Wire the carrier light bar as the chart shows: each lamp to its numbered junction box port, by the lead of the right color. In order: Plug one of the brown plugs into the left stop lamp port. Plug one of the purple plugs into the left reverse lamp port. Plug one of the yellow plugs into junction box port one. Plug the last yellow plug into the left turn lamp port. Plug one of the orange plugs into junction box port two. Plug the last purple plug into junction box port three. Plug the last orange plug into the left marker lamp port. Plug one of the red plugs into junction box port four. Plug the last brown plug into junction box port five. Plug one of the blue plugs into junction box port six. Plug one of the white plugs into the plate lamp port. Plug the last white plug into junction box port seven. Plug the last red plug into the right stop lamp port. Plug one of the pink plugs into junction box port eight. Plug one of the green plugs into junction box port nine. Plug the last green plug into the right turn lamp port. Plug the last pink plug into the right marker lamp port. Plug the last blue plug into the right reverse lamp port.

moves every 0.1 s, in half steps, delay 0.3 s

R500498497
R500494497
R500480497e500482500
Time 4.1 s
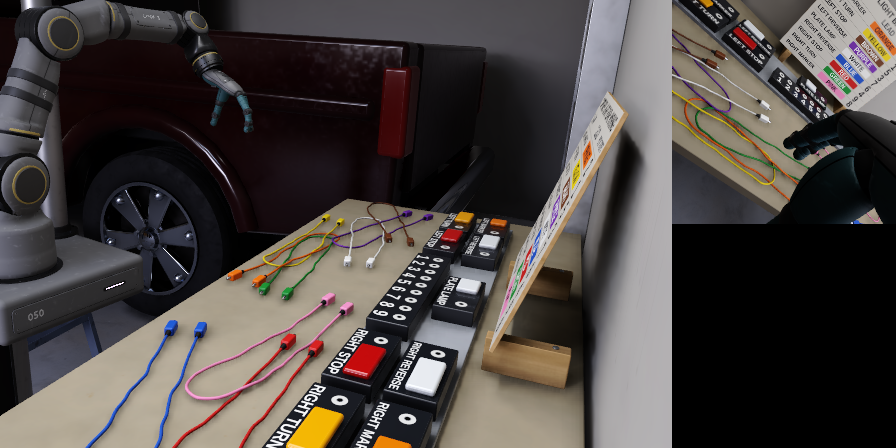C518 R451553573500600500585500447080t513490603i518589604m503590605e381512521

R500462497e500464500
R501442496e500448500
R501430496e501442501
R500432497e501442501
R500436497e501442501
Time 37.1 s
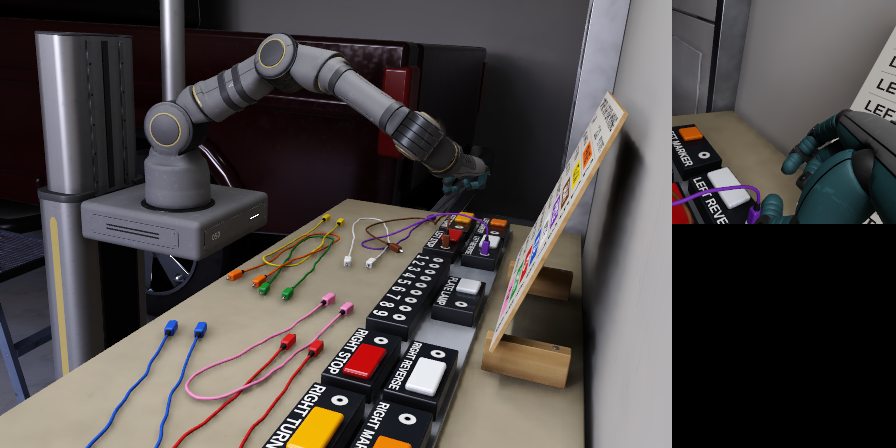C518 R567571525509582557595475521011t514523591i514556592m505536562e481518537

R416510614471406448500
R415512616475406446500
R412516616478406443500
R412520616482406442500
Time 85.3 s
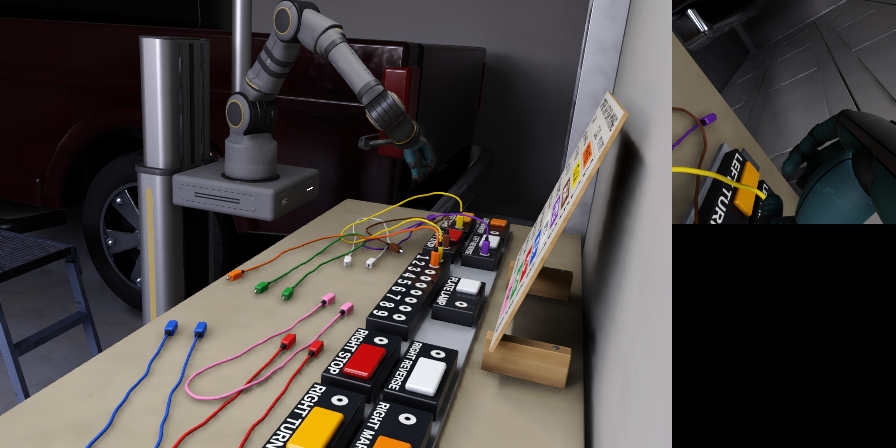C518 R559577581537592509541475588011t514522591i514556592m506536562e483499597

R533518605480408457500
R531520599483410457500
R526522586487416459500
R522524574492424463500
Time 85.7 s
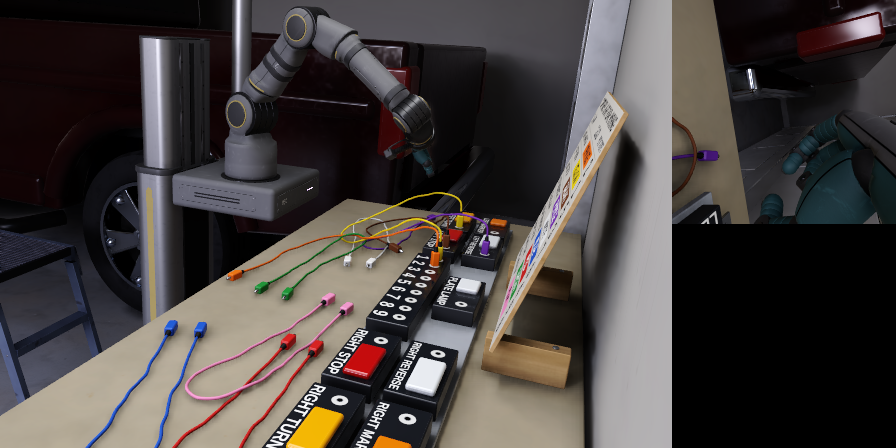C518 R565579599550585518488486598011t514522591i514556592m506536562e489501598

R520532562494434466500
R517544554497444472500
R513576541499460479500
R508602528
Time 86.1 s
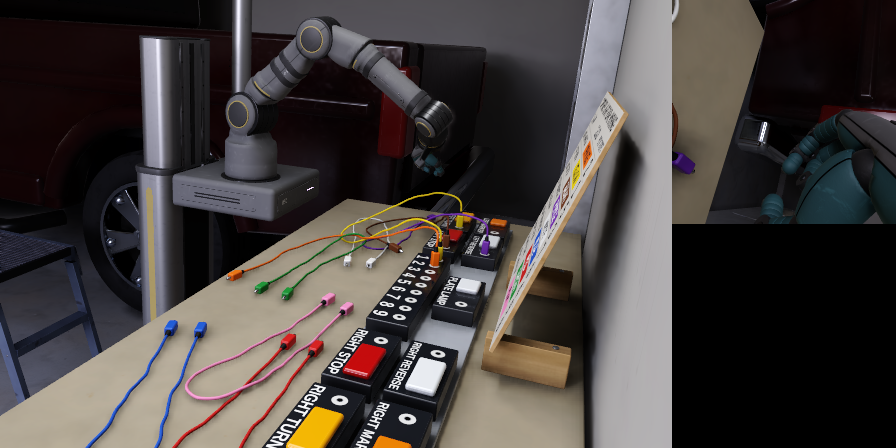C518 R570583613555576536445500583011t514522591i514556592m506536562e496506599

R504612516500490494500
R501600507e531554483
R500568503
hold
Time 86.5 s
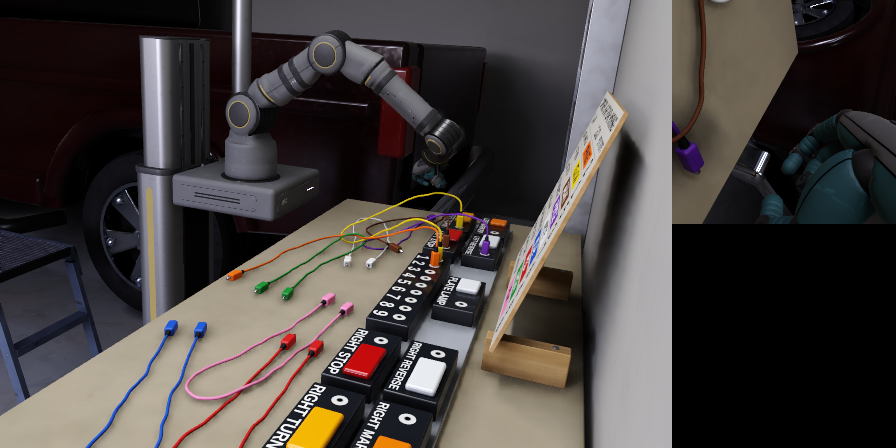C518 R572594619554570547429508570011t514522591i514556592m506536562e502514598

R499514499
hold
hold
hold
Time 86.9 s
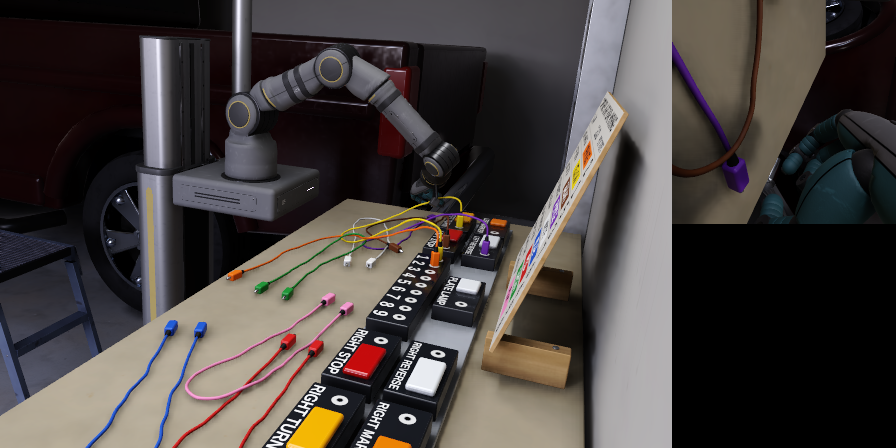C518 R572605620554570547428508569011t514522591i514556592m506536562e506521596

hold
hold
hold
R499498499
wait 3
R503510500496494496500
R506520500490488490500
R506532500489486489500
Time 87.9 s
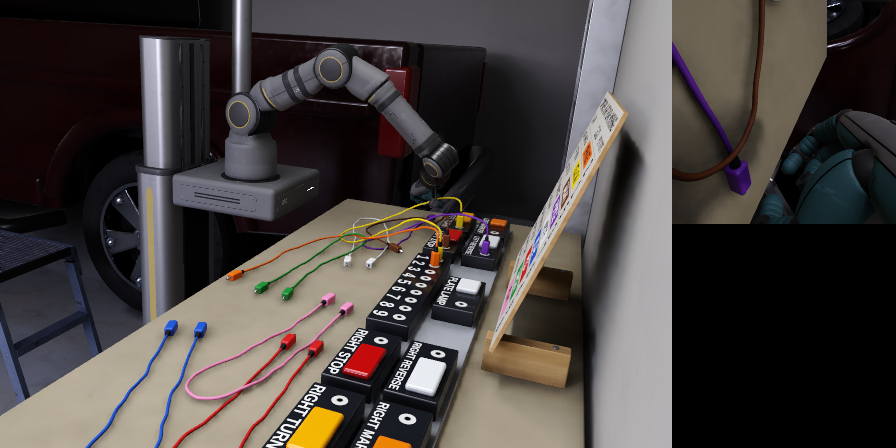C518 R572605620554570547428509569011t514522591i514556592m506536562e506521596

R504538499490488490500
R501538499
R499536499497496497500
R500524500499498499500
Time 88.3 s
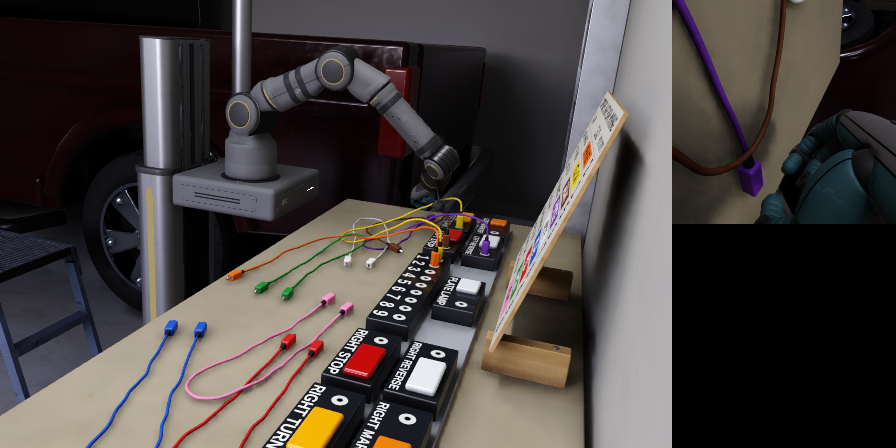C518 R572608620554569547425514565011t514522591i514556592m506536562e507522597

hold
hold
hold
Rt500503500i500498500
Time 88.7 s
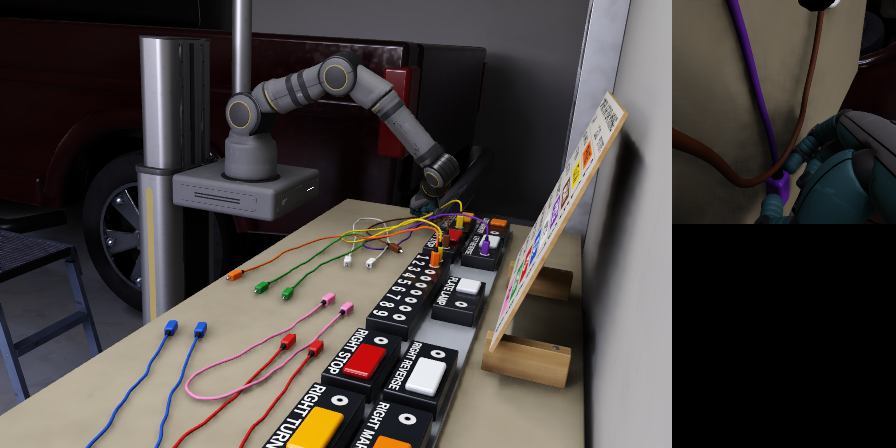C518 R573614620554569547424517563011t514522591i514556592m506536562e509525597

Rt500505500i500495500
hold
Ri500495500
Rt500502500i500495500
Rt500500499i500497499
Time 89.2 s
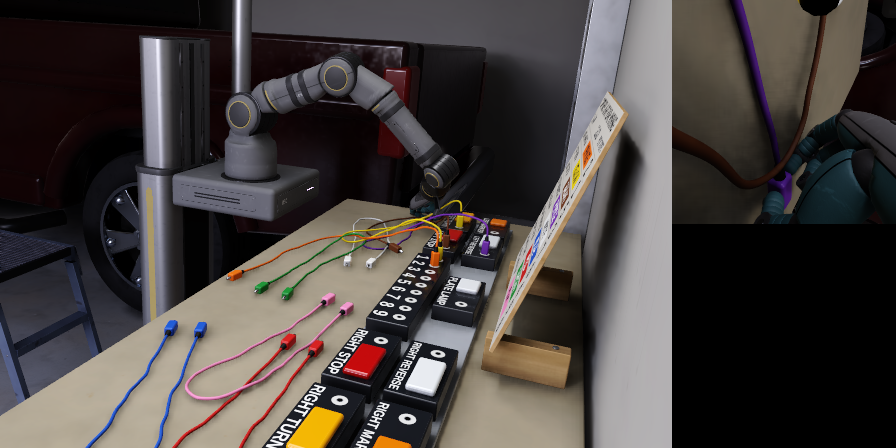C518 R572614620554569547424517562007t514525591i515554591m506536562e509525597

Rt501507495i502491495m500500498
Rt502514492i503486491m500500497
Rt501510495i502491495
Rt501508497i501492496m500500497
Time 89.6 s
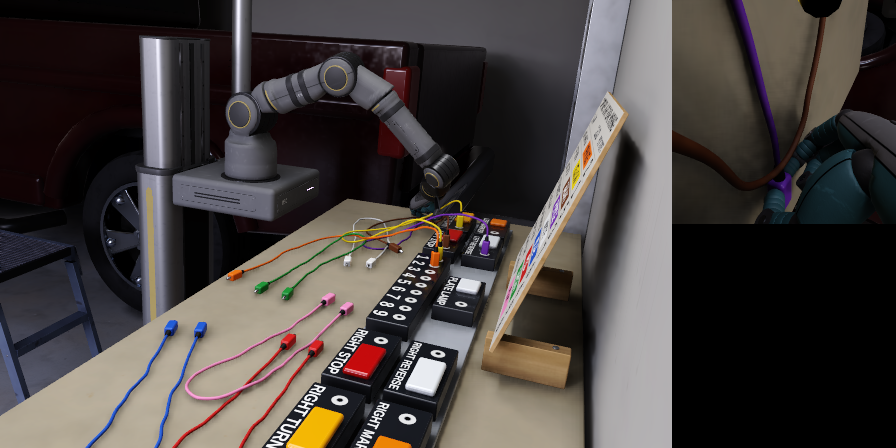C518 R573614620554569547424517562004t514526591i515550592m506536562e509525597

Rm500500497
hold
Rm500500497
hold
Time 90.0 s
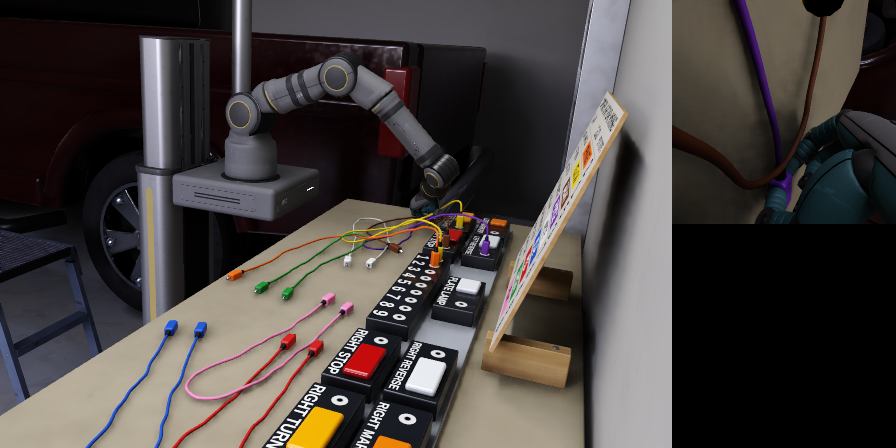C518 R573614620554569547424517562003t515527590i515550591m506536558e509525597

Rm500500497
R499496499
R499478499
R499452499m500501499
R500416500
R500386497
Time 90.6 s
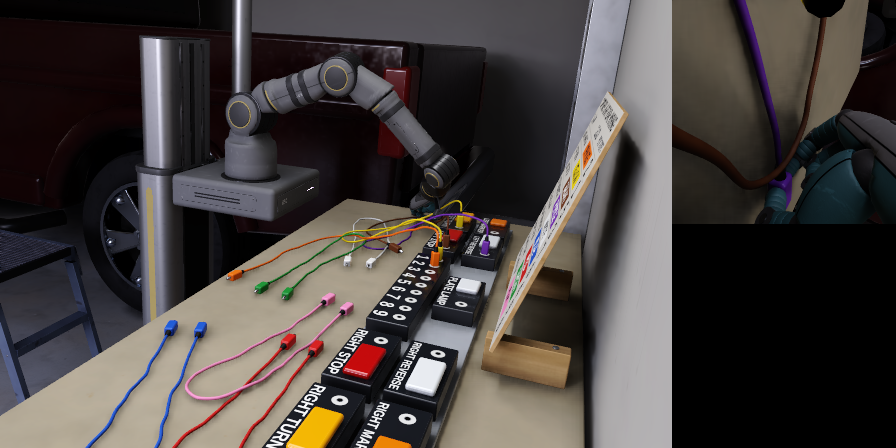C518 R573614620554569547424517562003t515527590i515550591m506536554e509525597

R499368493500506503500
R497366489501514507500i502491495
R496390482501524513500t501510495i502489494
R494418477503534517500t502512494i503488493
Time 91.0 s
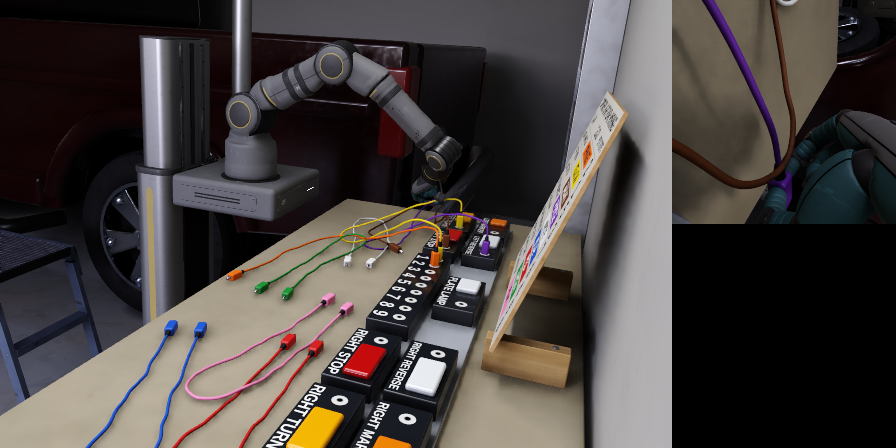C518 R573601620555569547424517563004t515527590i515550591m506537553e506519598

R494444472503540520500t502514493i503486491e466466500
R493460467503544523500t501510496i502490494m500501499
R493466465504546521500t501507497i502492496
R492472463506546523500
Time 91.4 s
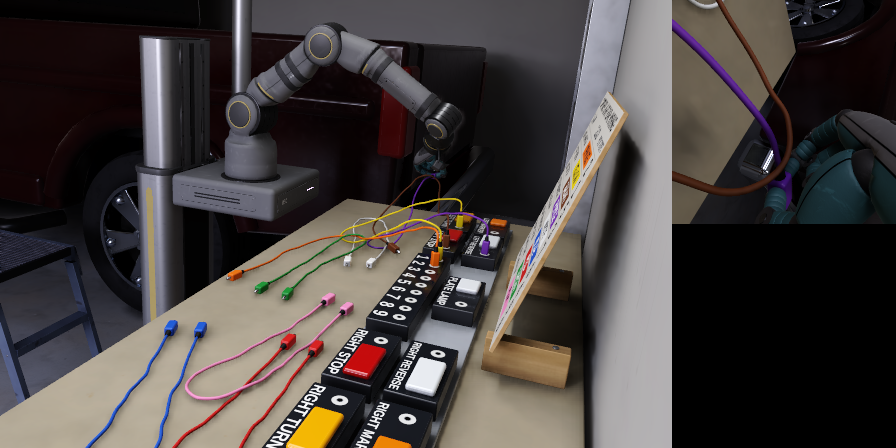C518 R572585617556573540432512572004t515527590i515550591m506537553e500509601

R493474459506546523500
R493476459506544523500
R495478460506540520500
R493482465506534517500
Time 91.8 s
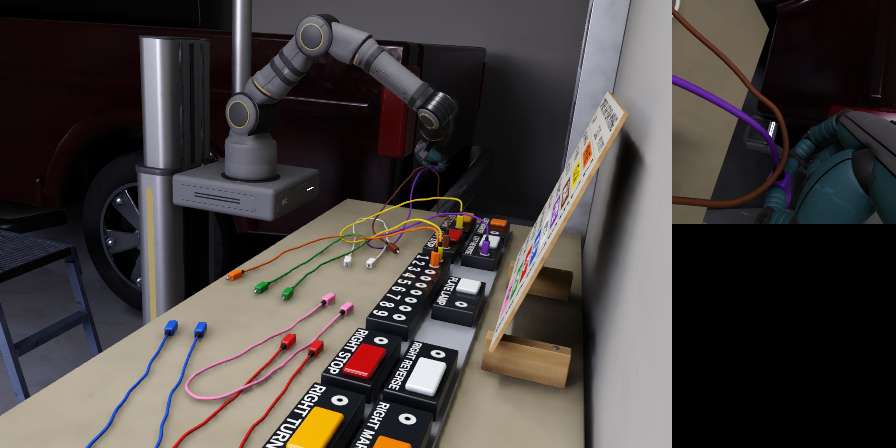C518 R571579611555579528451504587004t515527590i516550591m506538552e495505601

R494488475504524510500
R496494484503514506500
Rt501508497i501491496
hold
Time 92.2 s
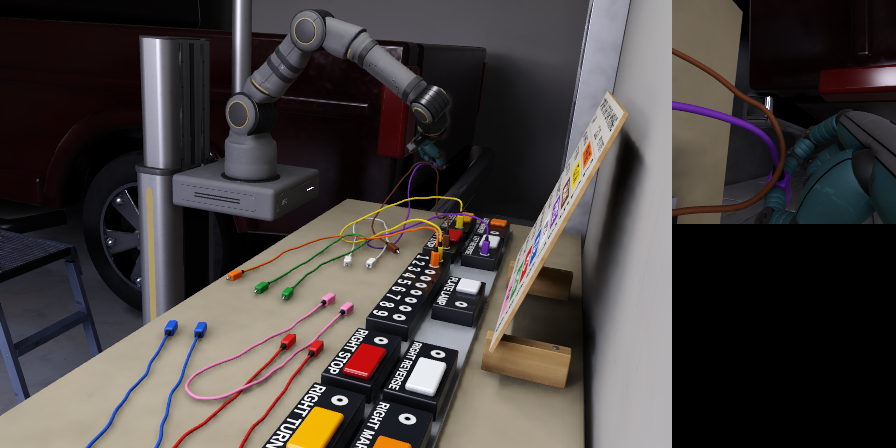C518 R570576605552584519470496595004t515527590i516550592m506538552e492503601

hold
hold
Rt501509496i500491495
R500498500
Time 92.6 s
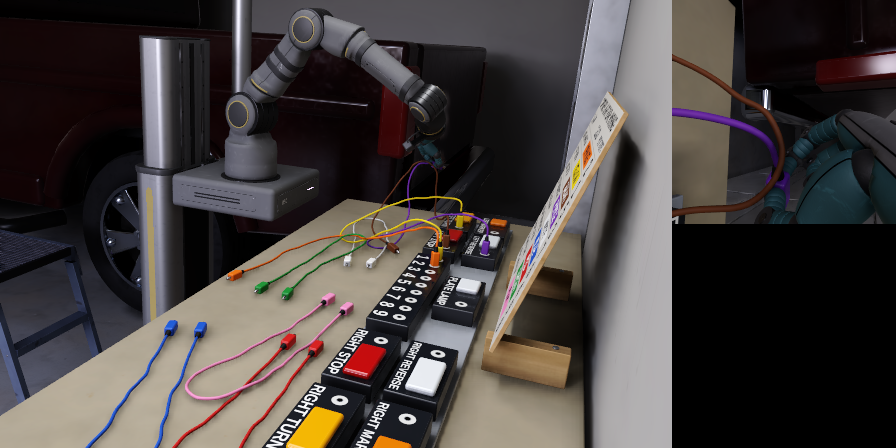C518 R569576604551584518474495597004t515527590i517549592m506538552e491502601

R501494499503500489500
R503490500506500477500
R501486499510500465500
R503482500512500458500
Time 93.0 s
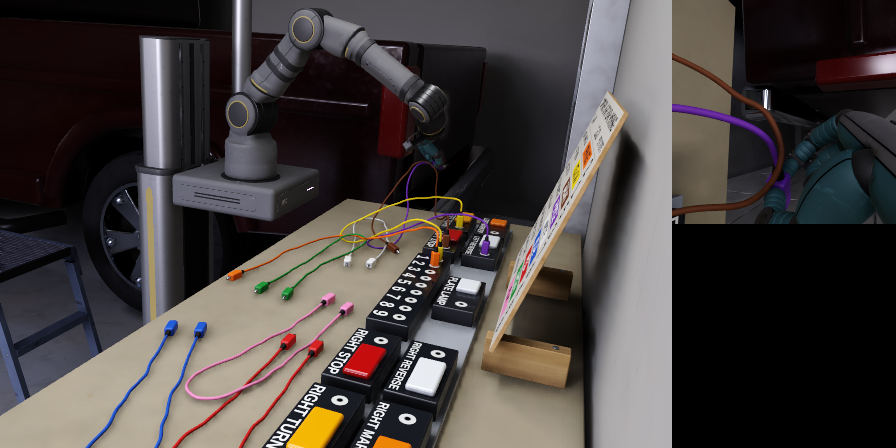C518 R569576604551584518474495596004t515527590i515549592m506538552e491502601

R501480499513500453500
R503480500514500452500
R501480499514500452500
R503480500514500452500
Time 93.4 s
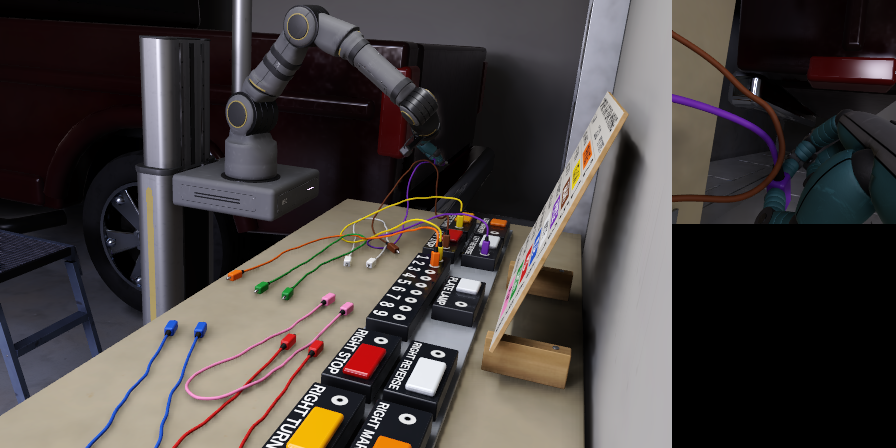C518 R570573604565573521473496596004t515527590i515549592m506538552e489500600

R503480500514500452500
R504480499514500455500
R506478500511500460500
R506474500510500470500
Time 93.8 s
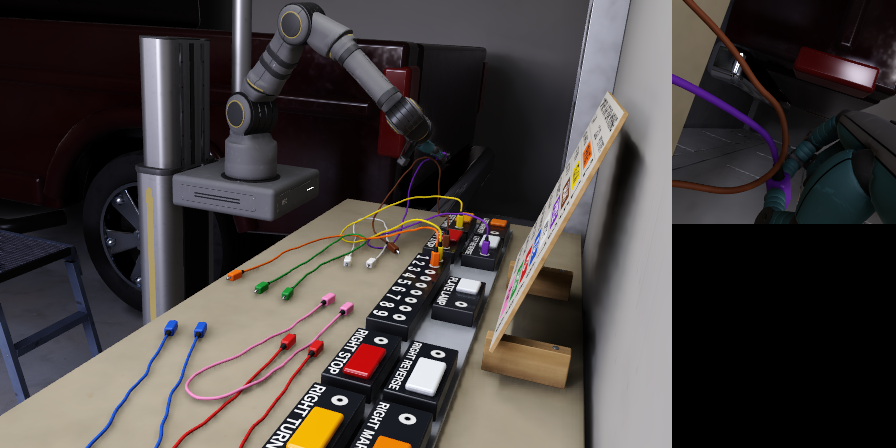C518 R571570605581552526472496596004t515527590i515549592m506538552e485500598

R504480501506500480500
R503486500
hold
hold
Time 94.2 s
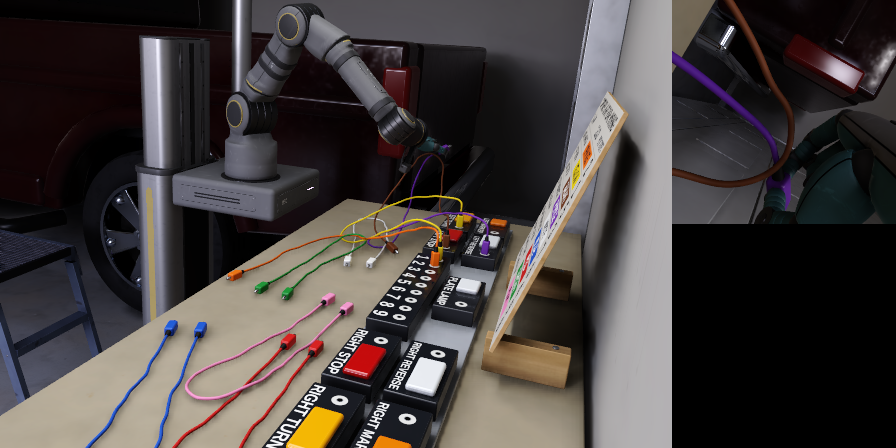C518 R572566605590533529471496596004t515527590i515549592m506538552e485500596

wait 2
R500496500504500490500
R500490500507500479500
R501486499511500466500
R501482499513500459500
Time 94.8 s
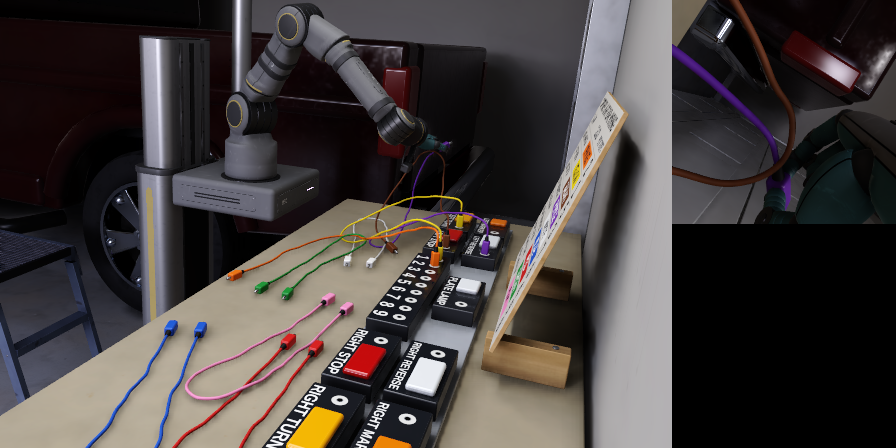C518 R573565605591530529471496596004t515527590i515549592m506538552e484500595

R501480499513502456500
R501480499514502455500
R503480500513502453500
R503480500514500455500
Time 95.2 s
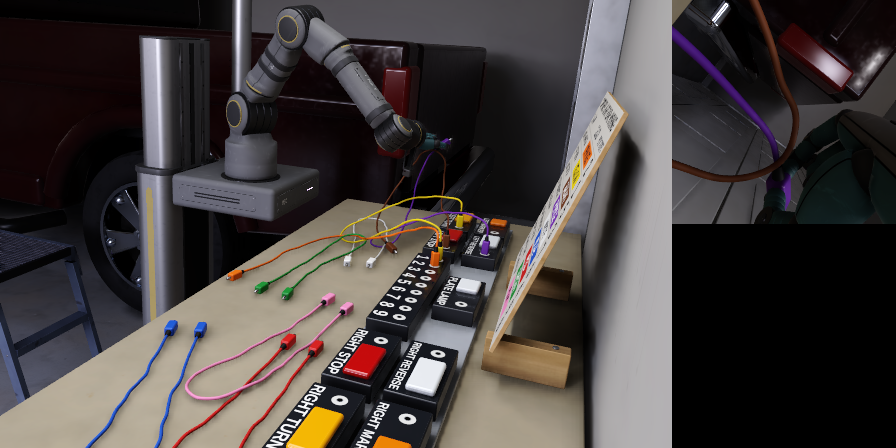C518 R573562605594515530470496595004t515527590i515549592m506538552e485502593

R503476500510500462500
R503474500509500472500
R503478500504500482500
hold
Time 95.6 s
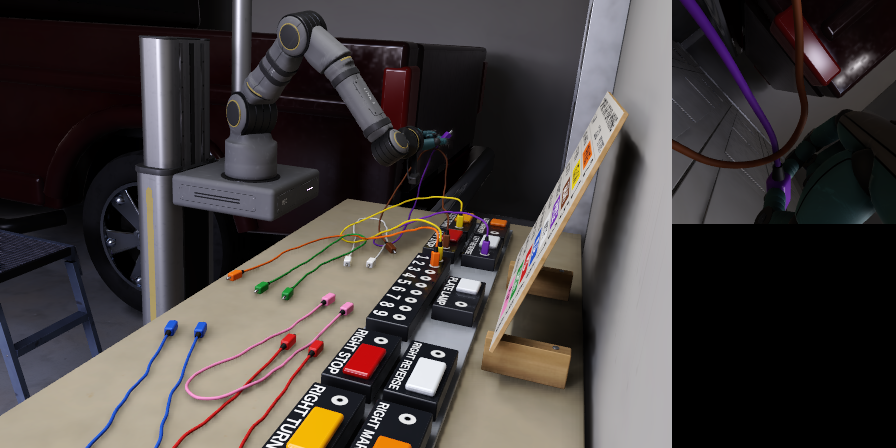C518 R573559605595490530470497595004t515527590i515549592m506538552e486505589

hold
R499498499501500499500
hold
hold
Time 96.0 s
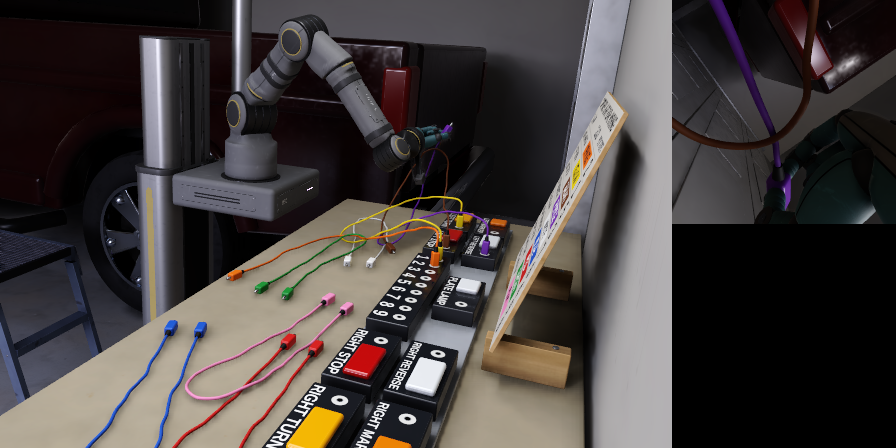C518 R574555605593477529470498595004t515527590i515549592m506538552e487507587

R500500500
R499500496
R493500476
R483500449e487508479
R471500416
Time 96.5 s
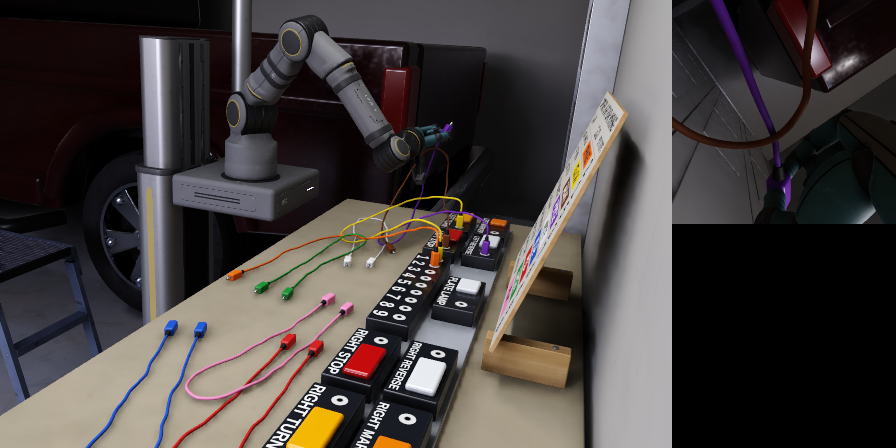C518 R573555605593476529470497595004t515527590i515549592m506538552e487507587

R461500392500500503500
R455504378497502511500
R454504374494506520500
R457506380493510530500
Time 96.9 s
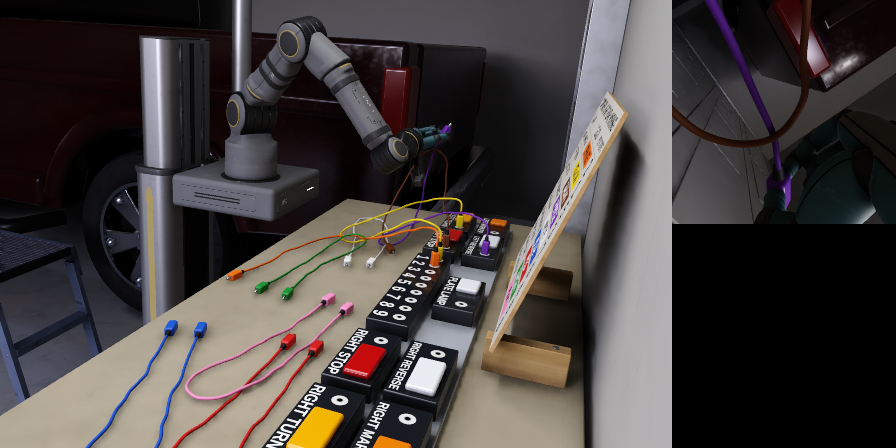C518 R571555599593476529470497595004t515527590i515549592m506538552e486508585

R458506387491512540500
R461506395491514545500
R464506398490516547500
R465508399491516548500
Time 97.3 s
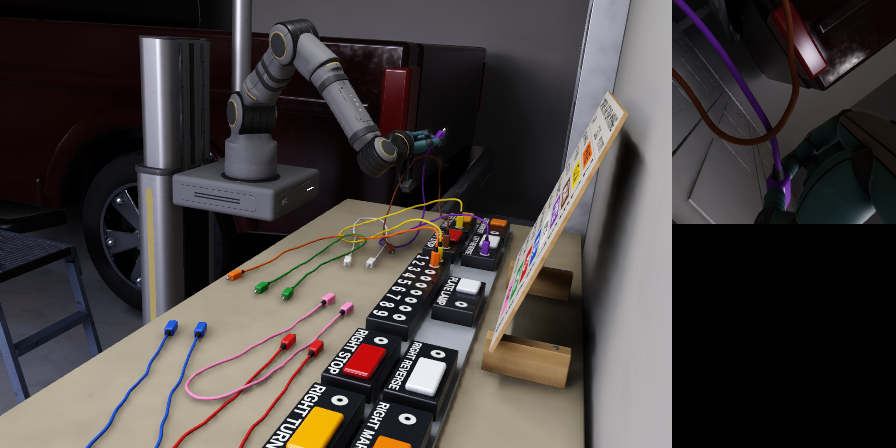C518 R564556581595485527472497596004t515527590i515549592m506538552e482509581

R465508399491516548500
R465510399494516548500
R465512399494516548500
R465514399494516548500
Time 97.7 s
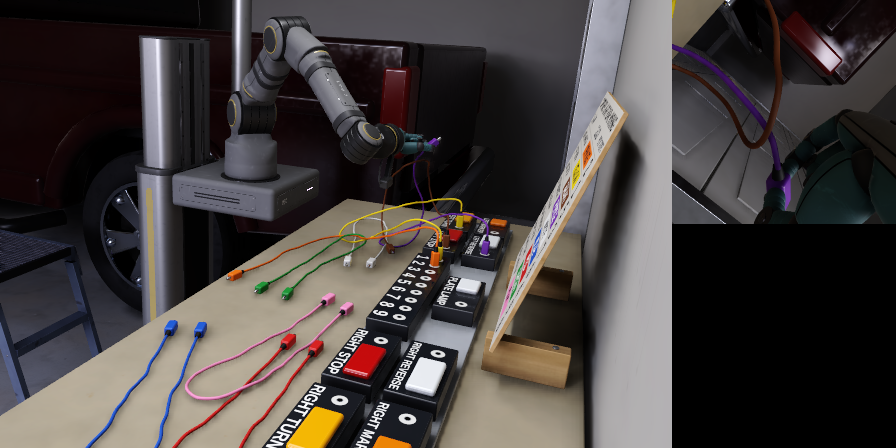C518 R558558564598509520480496598004t515527590i515549592m506538552e479508581

R465514402494514548500
R468514411496514544500
R472512424496512538500t500511495i502490494m500500501
R482510448497508525500t500510496i502490495
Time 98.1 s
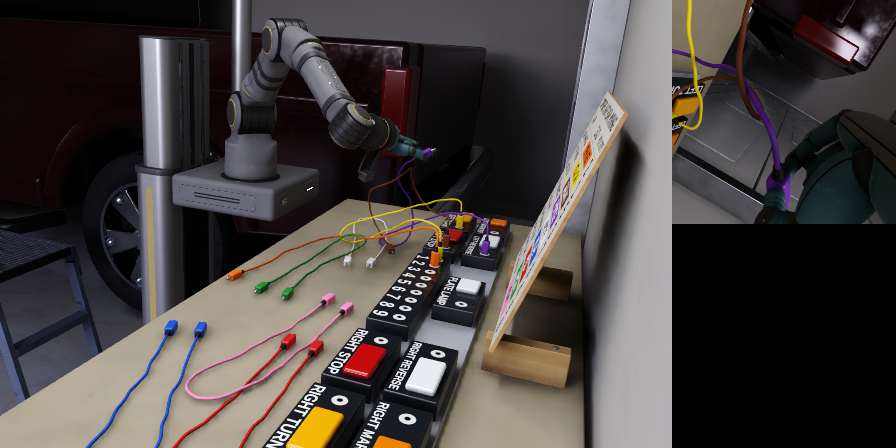C518 R552560549593535512490495599004t515527590i515549592m506538552e478509579

hold
R497502489
hold
R500500500499502501500
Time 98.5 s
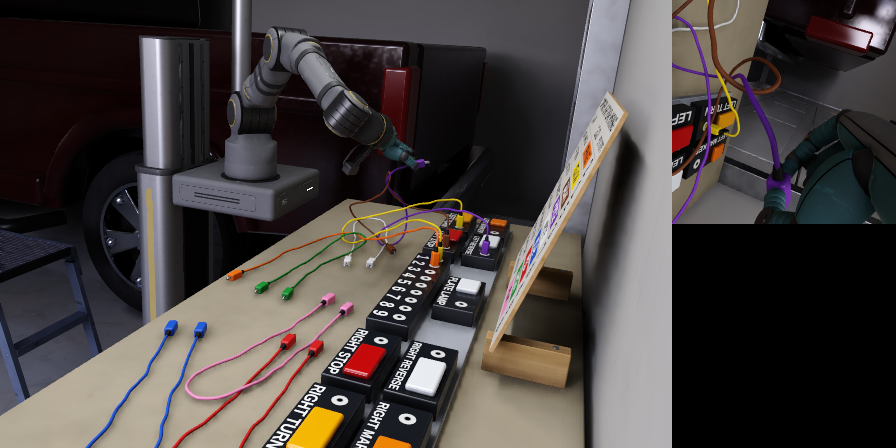C518 R547563536584554505497495600004t515527590i515549592m506538553e479514575

R500500500
hold
R500498500500500500500
hold
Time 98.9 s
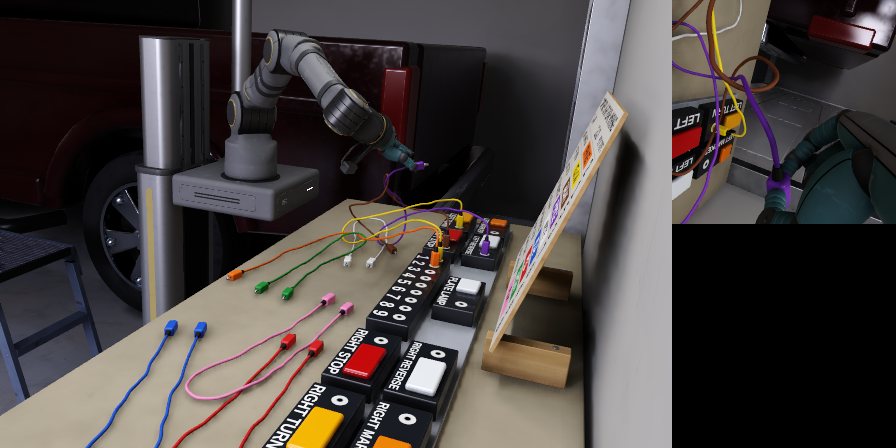C518 R547563534583556504498495600004t514527591i515549593m506538553e480515575

R501498499504506504500
R501498496507512507500
R501498493513522513500
R503498492517532517500
R501498490523540520500
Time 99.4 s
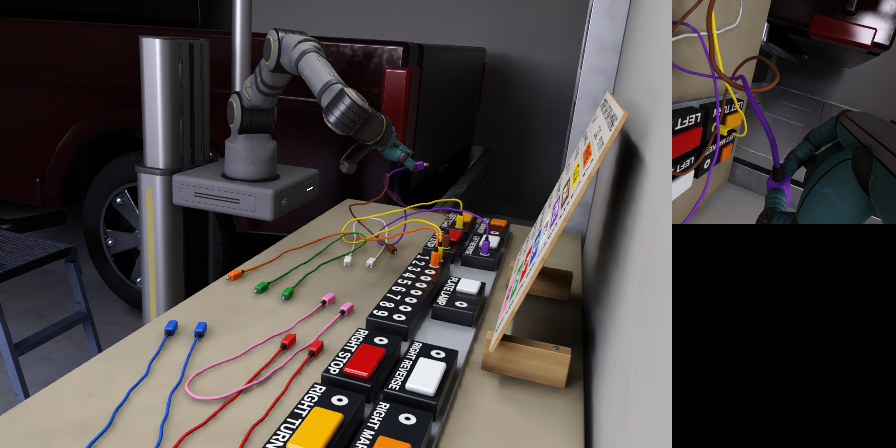C518 R547563534582557504499495600004t514527591i515549593m506538553e480514575

R501498487525546523500
R503498483531552526500
R503498480538560527500
R504500476545568528500
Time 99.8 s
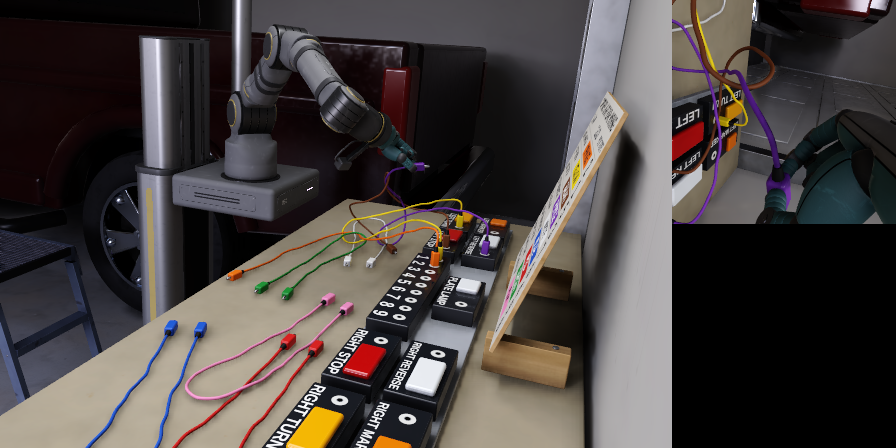C518 R547563533578563497514488598004t514527591i515549593m506538553e479512577

R503500469549576530500
R503504466554580529500
R503504463558582527500
R503508463561584521500
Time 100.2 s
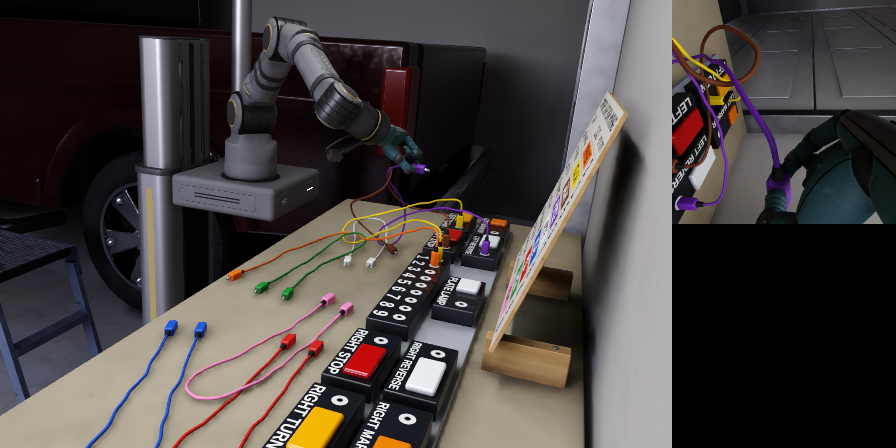C518 R547564530566574488545474586004t514527591i515549593m506538553e479508580

R503510460564586519500t502511495i502488493
R503514460565586514500t502510495i502489493
R503516460564586510500t502509496i501490494e499492510
R503520460565584506500
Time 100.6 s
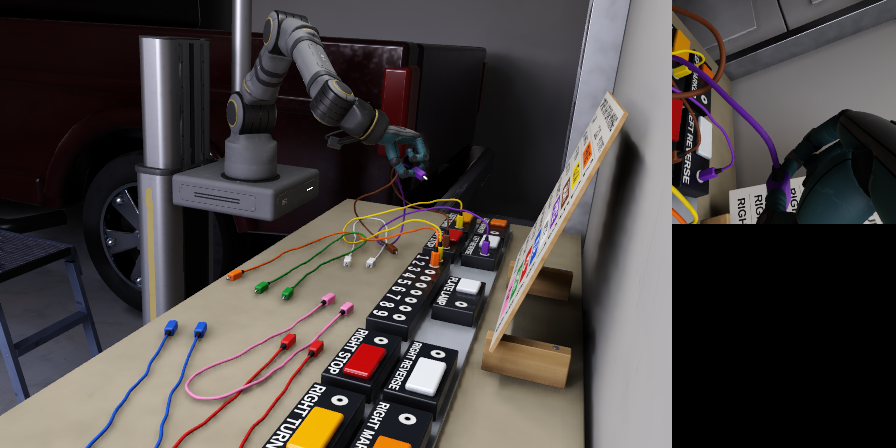C518 R547565524548587488579462548004t514527590i515549593m506538553e479505583

R503524460564584502500t502512495i502489493
R502532462565584497500t502514494i503487492
R502536462565586495500t502515492i503486490
R500544463564584490500t503517491i504484489
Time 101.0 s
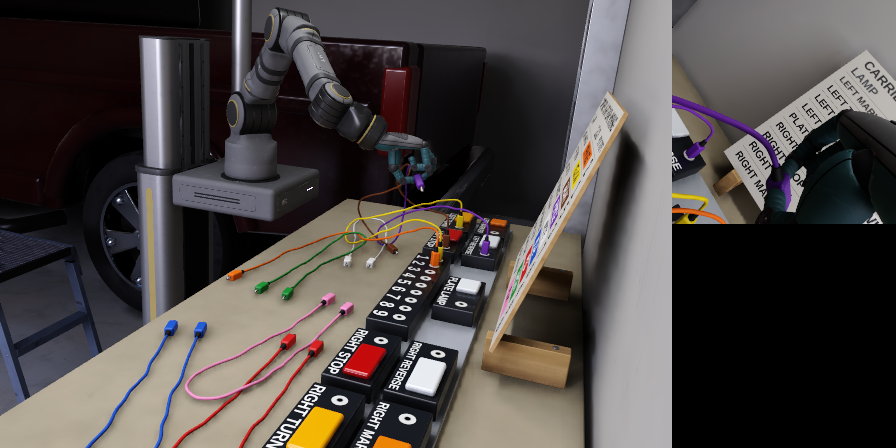C518 R547568518540592499592460494004t515527591i515549592m506538553e479504585

R502548465561582488500t503519489i504483487
R502552470555576485500i504482487
R502554473548568483500
R500554480543560483500t503518490i504483488
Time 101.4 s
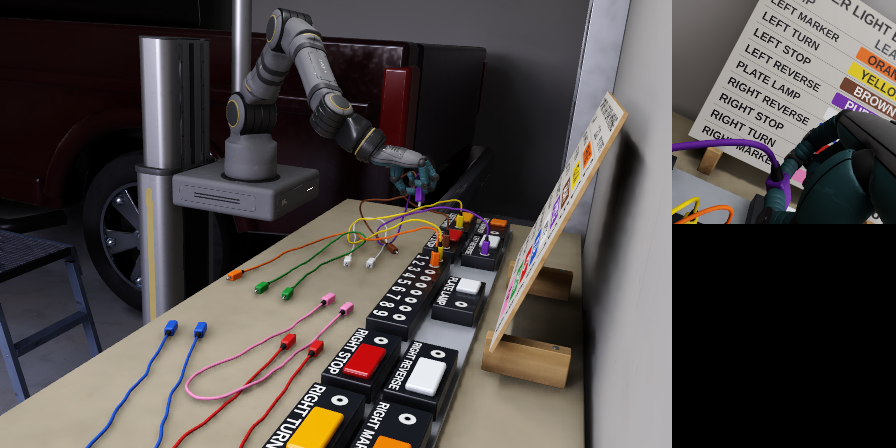C518 R547573513545589513576470442004t515527591i515549592m506538553e480505585

R499556482535552485500t502514493i503487492m500500499
R499562484533548485500t501510495i502491494
R500572486527542485500
R500574489521532487500
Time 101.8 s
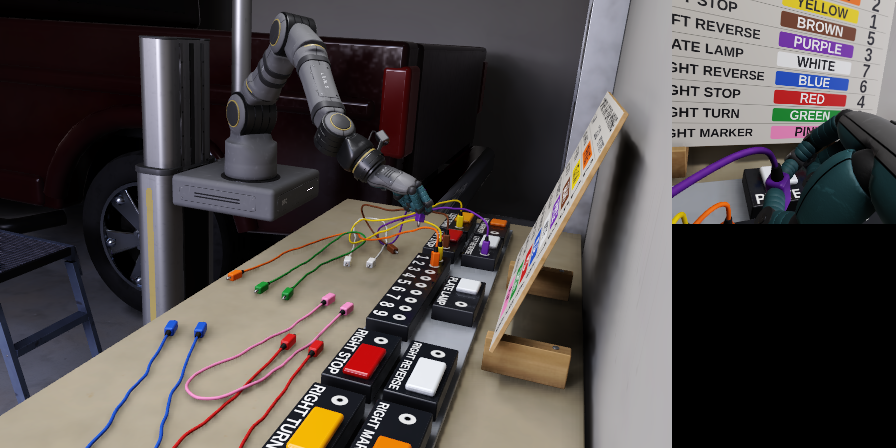C518 R548581509558580517545485412004t515527591i515549592m506538553e482507584

R500572492513522493500
R500552494507512496500
R501530499
hold
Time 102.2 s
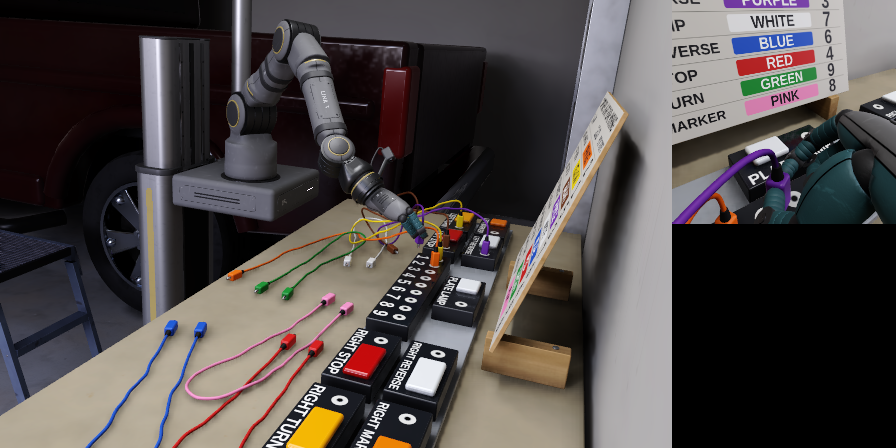C518 R548591506568572514523497403004t515527591i515549592m506538552e484511581

hold
hold
hold
R517500494499500499500
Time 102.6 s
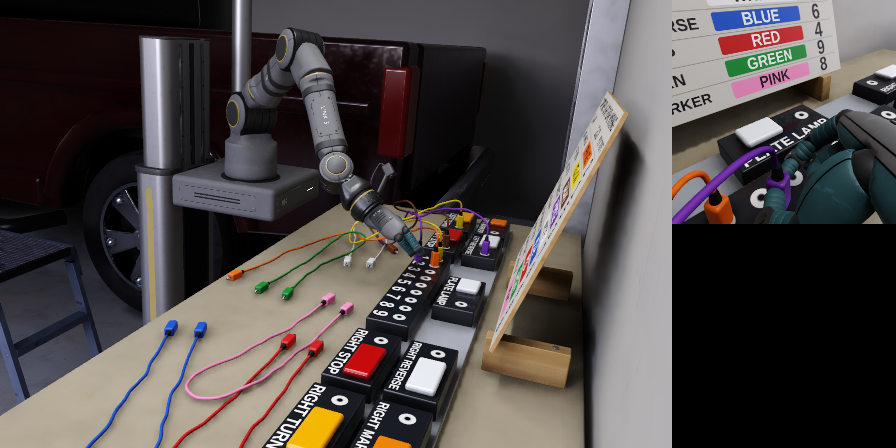C518 R548597506570570513518500402004t515527591i515549592m506538552e486514579

R530500490497500497500
R537506489494500494500
R531510489493500493500
R521512493
hold
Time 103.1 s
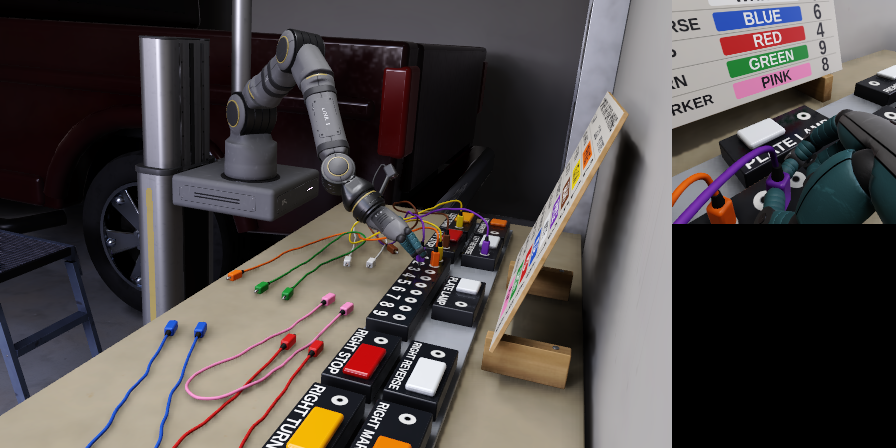C518 R550597505571570512518499402004t515527591i515549592m506538552e487515579

R504510499500500497500
R500510500
R500512500
Rt501511495i502490494m500500501
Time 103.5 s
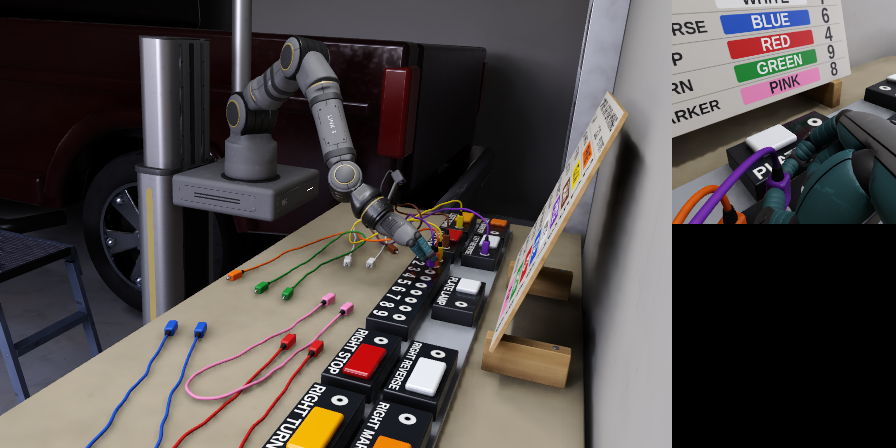C518 R554599504573568510518496402004t515527591i515549592m506538552e489518577

R501508499t501513494i502488494
Rt501515493i502487492
R501506499t501516492i502485491
R501506499t502518490i502484489
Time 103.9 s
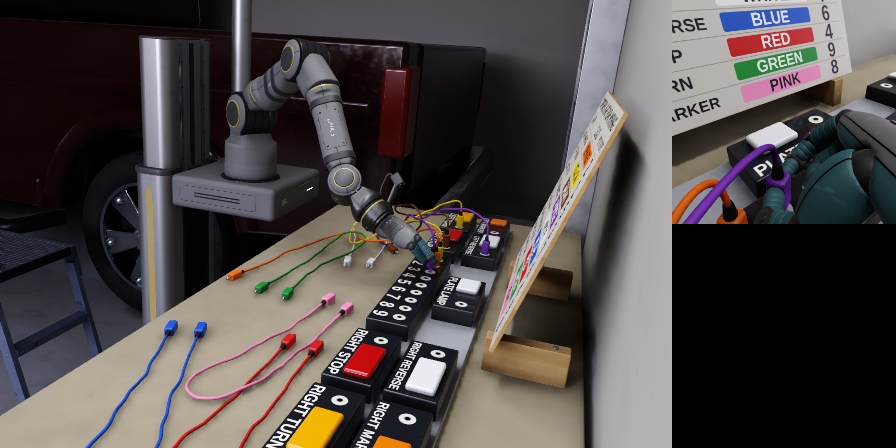C518 R554600504573567510518496402004t515527591i516549592m506538552e489519577

R500508497t502520488i502482487
R500512497
R500514500i504482488
R500516500
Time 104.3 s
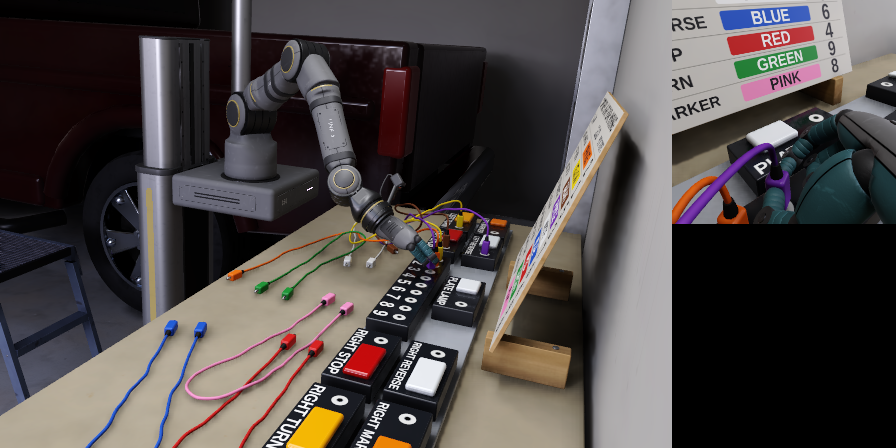C518 R554600504573567510518496402004t515527591i516549592m506538553e489519577

R501518499
R501520499
R501522499
R500526500
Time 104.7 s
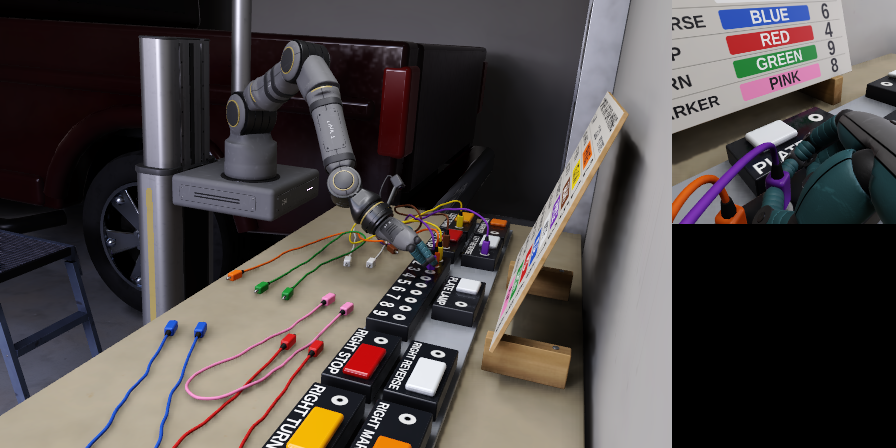C518 R554601504574567510518496402004t516527591i515549592m506538553e489520577

R500528500
R501526501
R503524500
R503526500
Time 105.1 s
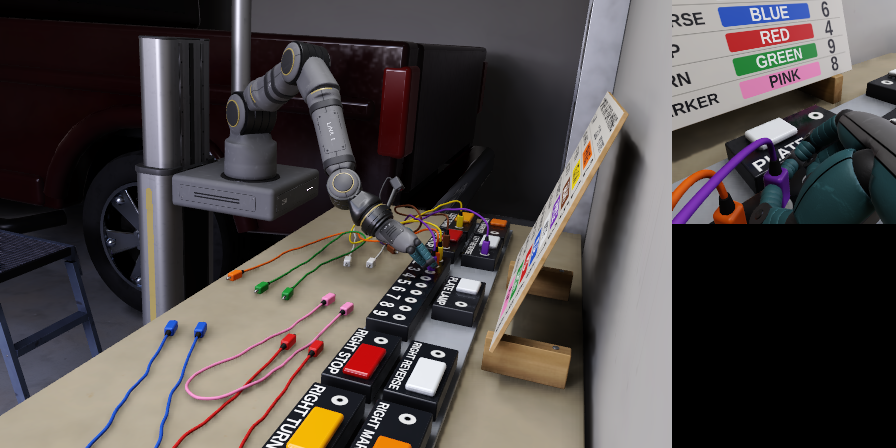C518 R554602504574567510518496402004t518527590i515549592m506538553e489521576

hold
hold
hold
hold
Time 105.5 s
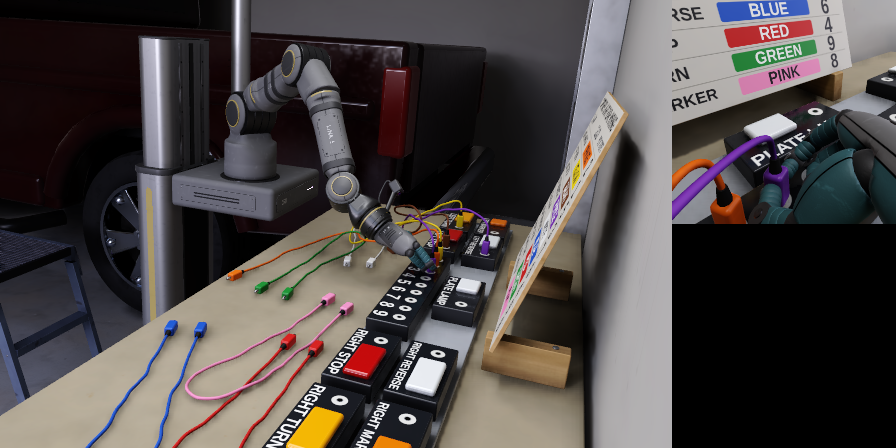C518 R553603504574567510518495402004t519527590i515549592m506538553e490522576

R501510499t499510495i502490495
R500500500t499500500i500499500
R500496500t500499500i500501500
Rt499498500i499502500
R503494500t500498500i500503500
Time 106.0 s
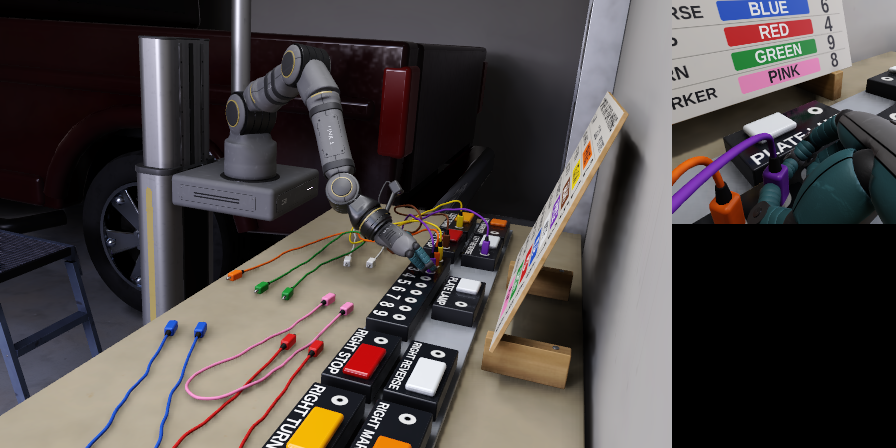C518 R553604504574567510518495402004t520527590i516549592m506538553e490522576

R499492499t500497501i500503500
R483488497t498495500i499506500m500499503
R463480494t497497500m500498506
R434460490t496500500m500498506
